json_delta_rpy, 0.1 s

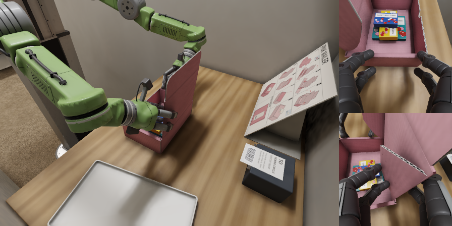R 658 -83 948, 23 77 -59, 97 -17 15, 31, tips 18 -32 147, 18 15 147, -18 14 147, -18 -19 147. L 563 139 876, 1 -73 -68, -100 0 -1, 76, tips 18 46 146, 18 -46 146, -18 -46 147, -18 46 147. Base. Camera 854 -410 1318, -36 64 -68, 86 51 3

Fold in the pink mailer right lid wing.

{"right": {"index": {"index_x": 0.0, "index_y": 2.4, "index_z": -0.4}, "middle": {"middle_x": 0.0, "middle_y": -1.9, "middle_z": 0.1}}, "left": {"grip": 0.62}}
